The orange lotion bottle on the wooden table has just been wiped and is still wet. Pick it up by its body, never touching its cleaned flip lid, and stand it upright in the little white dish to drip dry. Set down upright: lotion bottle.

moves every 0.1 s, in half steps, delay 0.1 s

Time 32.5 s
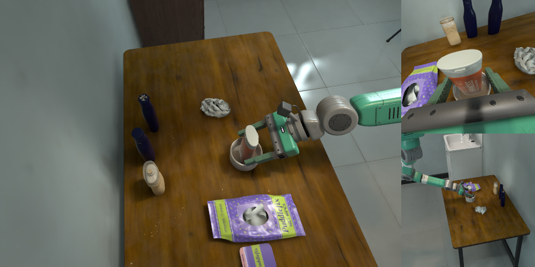C562 R523643318416553490488500599081e651575327

R506494501500500500504
R521478503
R541456505500500500525
R561432507
R568422507
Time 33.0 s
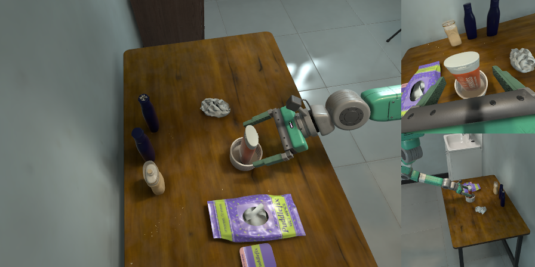C562 R528637319416553489488500599110e655572326

R568418507
R561426507e567442498
R549440507
R534460505
R515480502
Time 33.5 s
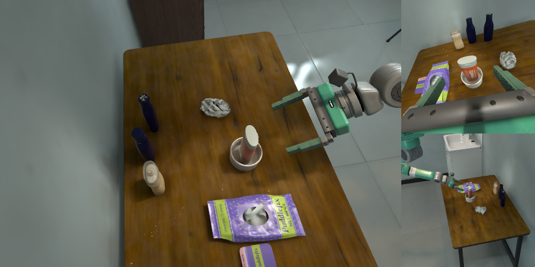C562 R543620321416553489487500599110e672559325

R504494500
hold
hold
hold
hold
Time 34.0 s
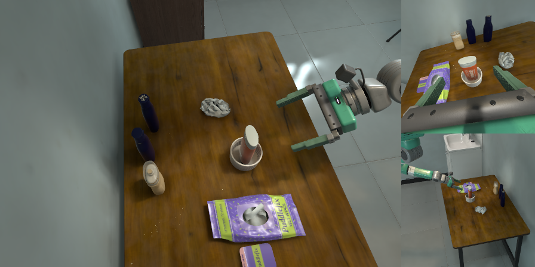C562 R544618321416553490488500599110e675556325

hold
hold
hold
hold
hold
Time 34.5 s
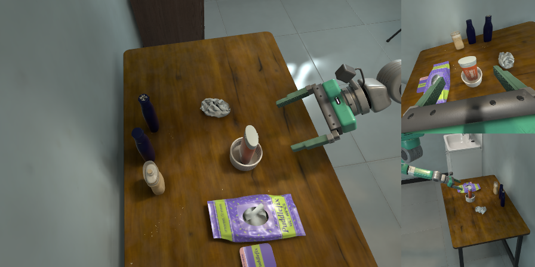C562 R544618321416553490488500599110e675556325

done
